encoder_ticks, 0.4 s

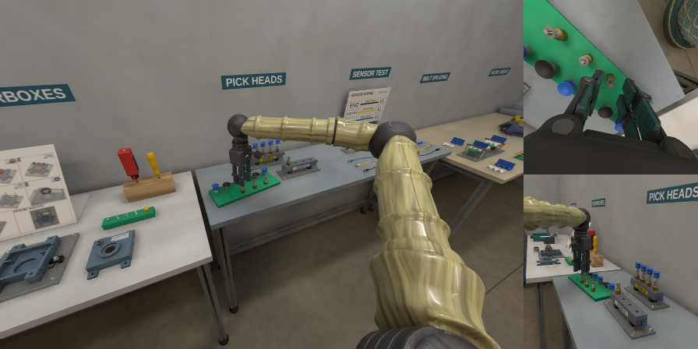R joints 108 54 74 99 -80 -87 15, 767 -314 949, 1 1 -100, -48 88 0, 34. Torso joints 556. Camera 128 -45 1424, 73 -41 -55, -50 -87 0
3274,2660,2895,3175,1137,1061,2219,34,556

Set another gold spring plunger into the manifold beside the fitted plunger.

3265,2660,2885,3177,1129,1077,2219,34,556
